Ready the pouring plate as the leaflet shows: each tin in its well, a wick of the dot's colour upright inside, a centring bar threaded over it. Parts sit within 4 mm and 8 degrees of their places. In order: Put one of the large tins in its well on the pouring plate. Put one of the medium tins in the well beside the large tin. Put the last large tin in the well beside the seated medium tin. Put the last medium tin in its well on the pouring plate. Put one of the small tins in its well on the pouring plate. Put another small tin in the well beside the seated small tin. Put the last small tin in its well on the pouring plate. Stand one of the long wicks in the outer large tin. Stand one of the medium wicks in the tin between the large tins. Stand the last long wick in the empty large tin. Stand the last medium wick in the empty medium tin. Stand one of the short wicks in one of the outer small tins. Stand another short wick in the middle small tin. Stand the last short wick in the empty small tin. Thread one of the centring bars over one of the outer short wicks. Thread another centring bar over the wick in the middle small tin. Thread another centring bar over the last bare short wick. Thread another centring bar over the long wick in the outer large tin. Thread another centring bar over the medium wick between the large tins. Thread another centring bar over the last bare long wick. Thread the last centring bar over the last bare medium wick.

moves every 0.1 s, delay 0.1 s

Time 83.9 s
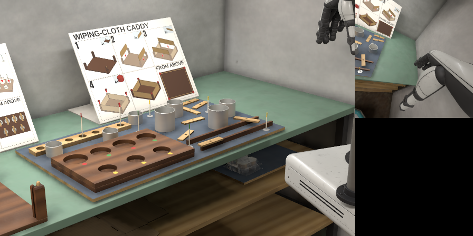C520 R618590658500600500467500594137t521485675i530648677m506649678r482650673l460647646e615501531

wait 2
Ri501500500m501500500r500485502l500497502
Ri503500500m502500500r501441491l502469509
Rm503500500r502416458l509424494
Ri503501500r503429424l511414454
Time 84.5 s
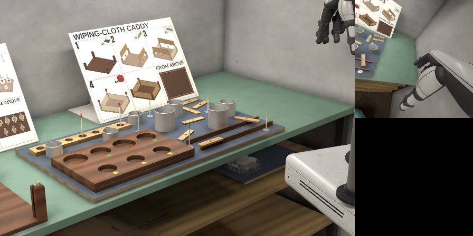C520 R618590658500600500467500594137t521485675i532648677m507649678r483608670l461627654e615501531

Rr501468434l506446433
Rr501494465l502485452
R500500500r501500492l500502479
Rr501500497l501501494
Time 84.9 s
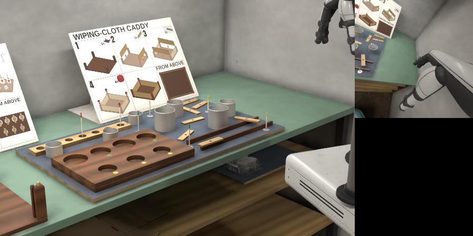C520 R618590658500600500467500594137t521484675i534648677m509649678r485557596l469555591e615501530

Rl501501496 B502505500
Ri500501500l501500497 B506517500
B510531501
B512536501
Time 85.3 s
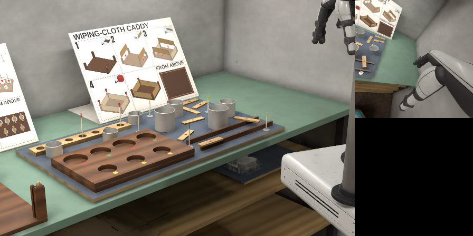C520 R614590658500600500467500594137t521484675i534648677m509649678r486557594l470556585e612501531

B510530501
B505516500
hold
hold
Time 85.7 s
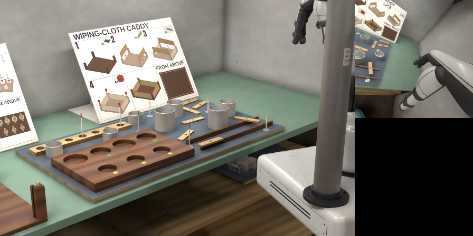C520 R601590658501600500466500594137t521484675i534649677m509649678r486557594l470555585e599501530

hold
hold
R496493499t500502500i500495501m500498500
R492487499t500507501i500490501m500493500
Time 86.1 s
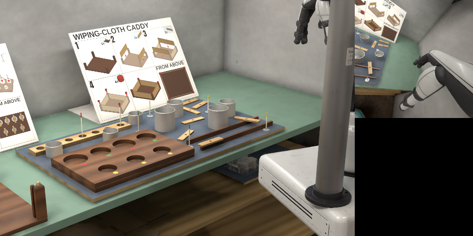C520 R602590658500600500466500594137t521484675i534649677m509649678r486557594l470555585e599501530

R482486497t500512501i500486501m500488500
R473489496t500515501i500488500m500488500
R469492495500497500500t500513500i500489500m500488500
R468495495500494500500t500512500i500489500m500488500
